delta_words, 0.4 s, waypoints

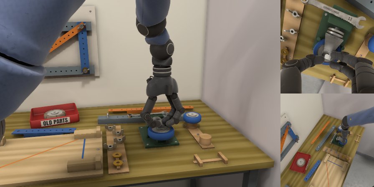R 70 362 775, 1 100 -3, 89 0 45, 14, tips 0 -19 158, 15 18 160, -15 17 160. Base. Camera 434, -1 30 95, 100 2 0

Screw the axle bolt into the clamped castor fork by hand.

R left 1 tipaway 0 close 6t500505500i500495500m500495500 B500500500
